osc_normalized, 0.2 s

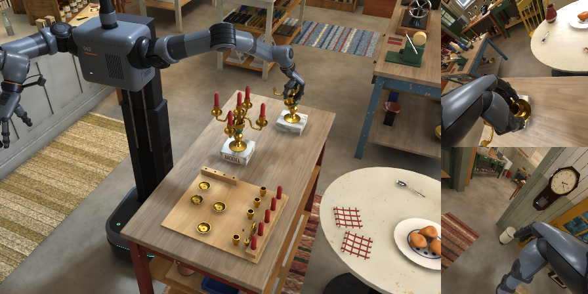R 607 -26 424, 0 0 -100, 100 0 0, 96, tips 17 -13 122, 29 106 123, 6 107 125, -18 107 121. L -223 717 241, 13 -20 -97, 59 -77 24, 36, tips 16 -21 124, 26 -73 124, 6 -73 124, -13 -40 67. Base. Camera 1337 959 1205, -73 -27 -63, -35 94 0

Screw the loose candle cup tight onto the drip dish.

[0.000, 0.000, 0.000, 0.000, 0.000, 0.000, -1.00, 0.000, 0.000, 0.000, 0.000, 0.000, 0.000, 0.000, 0.000, 0.000, 0.000, 0.000, 0.000, -0.002, 0.002, 0.000, 0.005, -0.004, 0.131, 0.26, 0.000, 0.000, 0.000, 0.000, 0.000, 0.000, 0.000, 0.000, 0.000, 0.000, 0.000, 0.000, 0.000, 0.000, 0.000]
